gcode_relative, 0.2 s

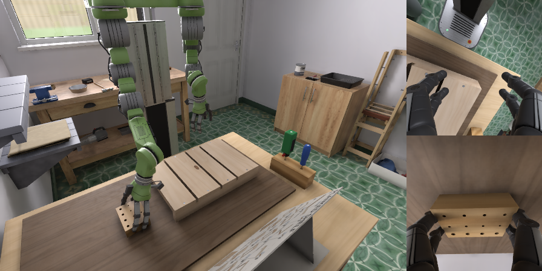R 524 -382 39, 0 -40 -91, 100 -1 0, 114, tips 19 -64 147, 18 66 148, -18 65 147, -18 -63 147. L 289 111 170, -8 16 -98, -41 90 18, 101, tips 18 58 146, 18 -59 147, -18 -58 147, -18 58 147. Base. Camera 1108 -464 700, -70 49 -52, 58 81 -1

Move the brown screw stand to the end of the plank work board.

T1 G91 G1 X-0.4 Y-1.8 Z16.8 A0.0 B0.0 C0.0 S98.4
T2 G91 G1 X0.0 Y0.0 Z0.0 A0.0 B0.0 C0.0 S101.1
